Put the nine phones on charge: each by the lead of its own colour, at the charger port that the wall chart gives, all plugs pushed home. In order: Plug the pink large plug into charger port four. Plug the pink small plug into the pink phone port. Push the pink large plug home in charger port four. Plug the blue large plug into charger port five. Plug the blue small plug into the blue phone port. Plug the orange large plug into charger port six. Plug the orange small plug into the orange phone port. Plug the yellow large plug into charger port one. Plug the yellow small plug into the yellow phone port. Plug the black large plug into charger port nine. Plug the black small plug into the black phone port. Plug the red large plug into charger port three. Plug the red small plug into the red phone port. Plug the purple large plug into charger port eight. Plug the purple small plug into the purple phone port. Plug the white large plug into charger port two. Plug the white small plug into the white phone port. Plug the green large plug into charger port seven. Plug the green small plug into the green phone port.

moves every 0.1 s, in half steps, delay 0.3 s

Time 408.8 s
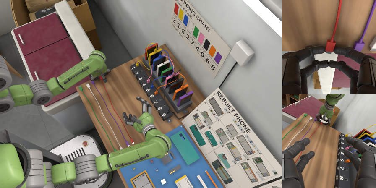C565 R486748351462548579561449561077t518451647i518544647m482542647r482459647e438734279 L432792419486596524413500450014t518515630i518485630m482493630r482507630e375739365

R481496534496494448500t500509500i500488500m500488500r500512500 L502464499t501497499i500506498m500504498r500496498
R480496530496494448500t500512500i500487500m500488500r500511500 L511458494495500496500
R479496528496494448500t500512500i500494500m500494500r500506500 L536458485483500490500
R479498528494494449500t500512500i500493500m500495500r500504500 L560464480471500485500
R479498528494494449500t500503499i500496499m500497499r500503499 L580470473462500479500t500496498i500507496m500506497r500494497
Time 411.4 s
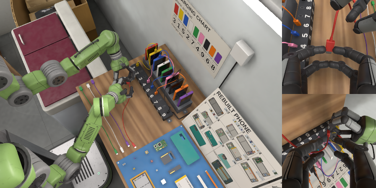C565 R476751380534563570460442571024t518480646i518520647m482520647r482480646e415748280 L476770394531578446413500451012t518514631i518486631m482494630r482506630e394724382

R502522523501516492500
R509528528501514494500
R514524525
R513520520
R511514514
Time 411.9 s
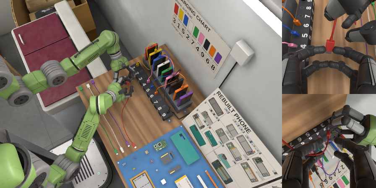C565 R477755383543561567465443574024t518480646i518520647m482520647r482480647e415749281 L476770394531578446413500451012t518514631i518486631m482494630r482506630e394724382

R507510510
R504504505
hold
hold
hold
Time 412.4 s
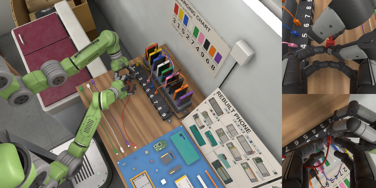C565 R481760388545560566466443575024t518480646i518520647m482520647r482480647e416749284 L476770394531578446413500451012t518514631i518486631m482494630r482506630e394724382

Rt500504500i500495500m500495500r500505500
hold
Rt500504500i500495500m500495500r500505500
Rt500504500i500494500m500495500r500505500
Rt500504500i500495500m500495500r500505500
Rt500504500i500494500m500495500r500505500
Rt500504501i500494500m500495500r500505500
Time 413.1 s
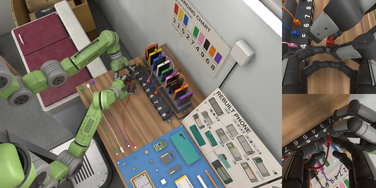C565 R481760389545560566466443575015t518484646i518515647m482515647r482485647e416749284 L476770394531578446413500451012t518514631i518486631m482494630r482506630e394724382

Rt500504501i500499500m500495500r500505500
Rt500499500m500495500r500505500
Ri500500499m500495500r500505500
Rm500494500r500506500
Rm500493499r500506499
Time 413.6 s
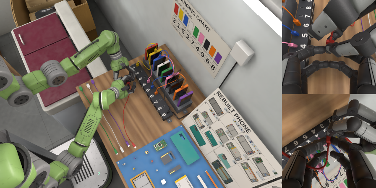C565 R481760389545560566466443575006t518489648i518511648m482508647r482492647e416749284 L476770394531578446413500451012t518514631i518486631m482494630r482506630e394724382

Rt500506498i500491497m500490496r500509496
Rt500518492i500474487m500474484r500526484
Rt500528484i500461474m500461470r500540470
Rt500531481i500458468m500457464r500543465
Rm500458465 L499498498
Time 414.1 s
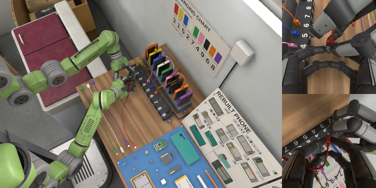C565 R481760389545560566466443575004t518489646i518509647m482505648r482494648e416749284 L476770394531578446413500451012t518514631i518486631m482494630r482506630e394724382

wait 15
Lt500498499i500503499m500502499r500498499
Lt500501500i500501500m500501500r500499500
Li500499500m500499500r500501500
Lt500502500i500498500m500498500r500502500
Lt500502500i500497500m500498500r500502500
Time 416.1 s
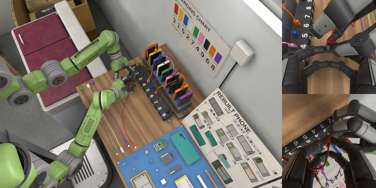C565 R481760389545560566466443575002t518491646i518509646m482504647r482495647e416749284 L476770394531578446413500451013t518515631i518486631m482494630r482507630e394724382

Lt500503500i500497500m500497500r500503500
Lt500506500i500493500m500488500r500511500
Lt500503500i500496500r500511500
Li500498500
Li500501499
hold
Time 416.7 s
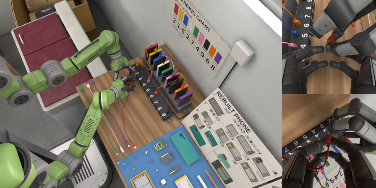C565 R481760389545560566466443575002t518491646i518509646m482504647r482495647e416749284 L476770394531578446413500451024t518520631i518480631m482487631r482513630e394724382

hold
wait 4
L495494504
L485486514
L473476528
L460466543
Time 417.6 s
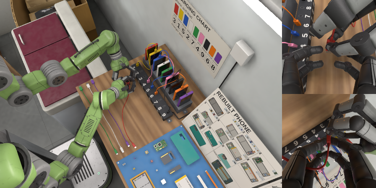C565 R481760389545560566466443575002t518491646i518509646m482504647r482495647e416749284 L475770395531578446413500451024t518520631i518480630m482480631r482520631e394724382

R501500502496500498500 L456464551496498498500
R507504512488498494500 L459474549492496496500
R516508525477496490500 L471494537488494491500
R526514538466494485500 L482516523482492486500
R531518547460494483500 L490530513478488484500
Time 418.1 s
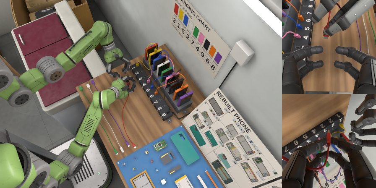C565 R481761390546562564464447577002t518491646i518509646m482504647r482495647e417749287 L466763405533576444414500449024t518520631i518480630m482480631r482520631e390720386

R532518549456492481500 L494534509477486482500
R532516549457492483500 L494536509477488482500
R532514546460494483500 L493536508477488480500
R539514541470496487500 L495534506477486480500
R544514535482498493500 L494536505477486482500
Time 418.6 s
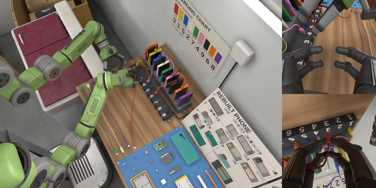C565 R491766403553574540453487587002t518491646i518509646m482504647r482495647e425740307 L464770410551556434420502440024t518520631i518480630m482480631r482520631e386725390

R544512525492498496500 L495532504478488484500
R535508516 L497528502481488484500
R520506507 L497524502486490488500
R507506502 L496518501488492491500
R500504497 L497510500492494493500
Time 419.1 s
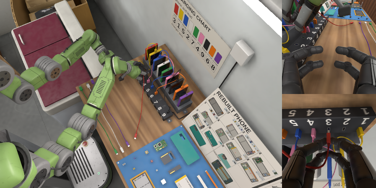C565 R501770411557576531451501587002t518491646i518509646m482504647r482495647e432731321 L463778412564535432427501432024t518520631i518480630m482480631r482520631e383732393

hold
R499500496
hold
hold
hold
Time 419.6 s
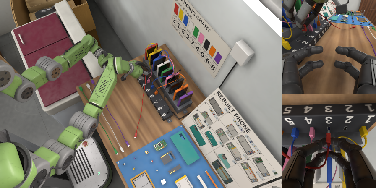C565 R502771411557576532451500587002t518491646i518509646m482504647r482495647e433731322 L463781413569528433430500428024t518520631i518480630m482480631r482520631e383734394

hold
hold
L499498496
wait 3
R499500498498500501500
R498502501497500502500
R498504501
R499506498498500501500
R499506496
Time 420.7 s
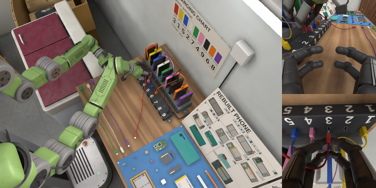C565 R502772412556577531451501587002t518491646i518509646m482504647r482495647e433730322 L463781413569528433430500428024t518520631i518480630m482480631r482520631e383734394

R499508496
R499512496
R499516496
R499522496
R499526496
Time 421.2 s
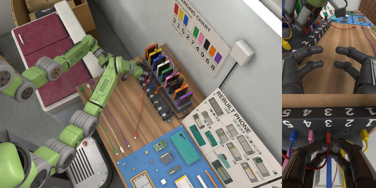C565 R502774412556577531451501587002t518491646i518509646m482504647r482495647e433730323 L463781413569528433430500428024t518520631i518480630m482480631r482520631e383734394

R501532494
R501538494
hold
hold
hold
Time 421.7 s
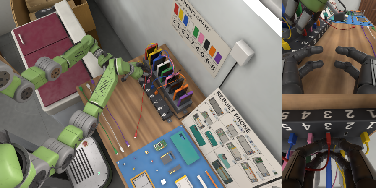C565 R502776412556577531451501587002t518491645i518509646m482504647r482495647e433730323 L463781412569528433430500428024t518520631i518480630m482480631r482520631e383734394

R501518494t501526484i500462473m500462470r500539470 L500492503
R499510496t501513493i500478488m500480486r500521486 L498486504
R499508496t501498499i500499498m500503497r500498497 L496482505
R499506496500500500500t501493502i500507501m500512500r500489500 L495482504
Rt501493502i500509501r500489501 L495478504
R499498496t500494502i500509502 L494474505500498500500
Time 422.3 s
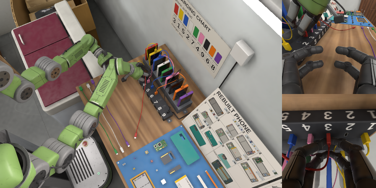C565 R502776412556577531451501587003t518490645i518509646m482505646r482495646e433730323 L463779413569528433430500428024t518520631i518480630m482480631r482520631e382733394

R495488494t500498500i500504501r500495501 L492468506
R492480493i500501500r500496501 L490464507
R490468490503500500500i500499499 L489462508500498500500
R486458485r500499500 L489464508
R476454475i500499500 L493468508499498498500
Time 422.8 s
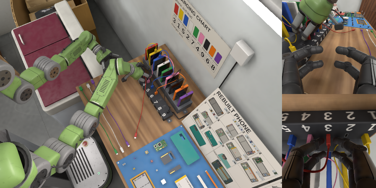C565 R501776411555577530451501587019t519483647i518518647m482516647r482484646e433731322 L461773416570528434431500428024t518520631i518480630m482480631r482520631e381731393

R467450463 L495474506
R456456448r500501500 L494478505
R449464439 L494480502
R455476444 L496482501
R467486457 L496484501500498500500
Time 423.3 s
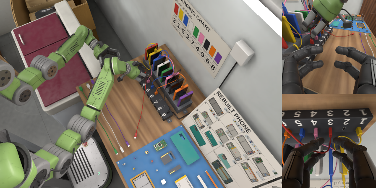C565 R495764405555577532451500587018t519483647i518517647m482516647r482483647e428734315 L459765419571527435432500426024t518520631i518480630m482480631r482520631e379728393

R482494479 L497490502
R494500492
Re503510510
L500498497
hold
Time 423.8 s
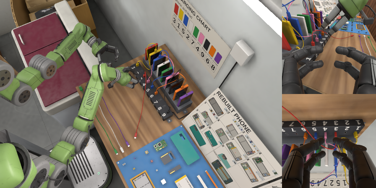C565 R487760395555577532451500587017t519483647i518517647m482516647r482484647e424738308 L458761420571527435433500426024t518520631i518480630m482480631r482520631e379727393

R498496497
hold
hold
R499496498
hold
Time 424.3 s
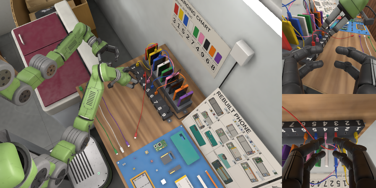C565 R487760395555577531451500587017t519483647i518517647m482516647r482484647e424738308 L459761420571527435433500426024t518520631i518480630m482480631r482520631e379727393

hold
hold
Rt500498501i500503501m500503501r500497501
Rt500484504i500516504m500517504r500483504
Rt500463505i500537505m500537505r500463505
Rt500452500i500549500m500549500r500451500
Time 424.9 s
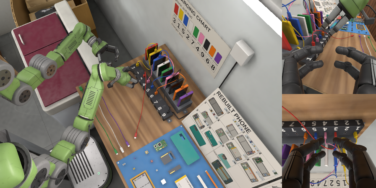C565 R487760395555577531451500587020t519482647i518518647m482517647r482482647e424738308 L459761420571527435433500426024t518520631i518480630m482480631r482520631e379727393

Rt500460496i500543496m500543496r500458496
Rt500477495
Rt500490497
hold
hold
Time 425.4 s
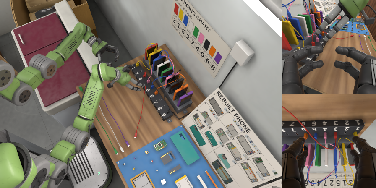C565 R487760395555577531451500587125t519429648i518571648m482571648r482430648e424738308 L459761420571527435433500426024t518520631i518480630m482480631r482520631e379727393

hold
R498502484502512503500t500511500i500495500m500495500r500505500 L493498490500506500500
R498504471504524505500t500513500i500489499m500489499r500510499 L485496484500512500500
R499508453506540508500t500512499i500489499m500489499r500510499e496504495 L468492474500520500500
R500510437507554512500t500507499i500490499m500490499r500510499e498504497 L455490467501526502500e500484507
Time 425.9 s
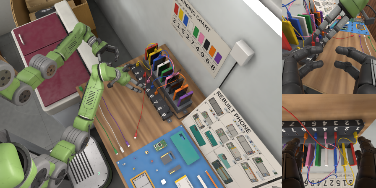C565 R487760394556578530454499589126t519428647i518573647m482573647r482428647e424738308 L458761419570527434432500427024t518520631i518480630m482480631r482520631e379727393

R499512428508562514500t500506500i500489500m500489500r500511500e500500497 L457492470500526500500e503486508
R500512427509566516500t500505500i500488500m500488500r500512500e503498500 L467494480500520500500e504490509
R502512426509568516500t500505500i500488500m500488500r500512500e508490497 L482496489e503496508
R503512428509566516500t500506500i500488498m500488498r500512498 L494498495500504500500
R502510426506566515500t500507500i500488493m500488493r500512493
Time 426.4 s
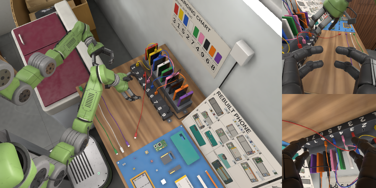C565 R486763378556582508501489599095t519444646i518554647m482554647r482446647e423739306 L448759413557527422419500441024t518520631i518480630m482480631r482520631e379724394

R501512424506566515500t500508500i500487488m500487488r500513488
R502512426509566516500t500508498i500488486m500487486r500512486
R502514426509566516500t500509494i500489490m500489490r500511490
R503514425508566517500t500509491i500490495m500490495r500510495
R503516425508566517500t500510488i500490499m500491499r500510499
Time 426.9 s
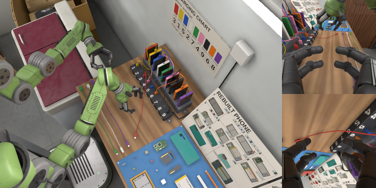C565 R487767358542590486559485580064t519454646i518534636m482534635r482466636e425736303 L448759412555527421418500443024t518520631i518480630m482480631r482520631e379724394

R503516425509566516500t500511490m500493500
R502518423508566514500t500510493i500495500m500495500r500505500
R501524424508564514500t500508497i500495500m500495500r500505500
R501530429508560514500t500507499
R502526446507548512500t500506500
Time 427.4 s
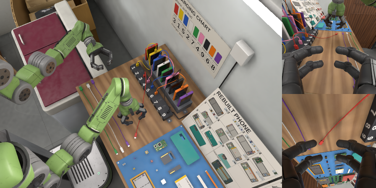C565 R487772336513596475597493525033t519472631i518521631m482521631r482479631e429729295 L448759412555527421418500443024t518520631i518480630m482480631r482520631e379724395

R501520462503532508500t500505500
R500510480502516503500t500504500
Rt500500499i500498499m500497499r500502499
R499498498500500500500t500503498i500494497m500493497r500506497
R499498498t500502500i500501500m500501500r500499500
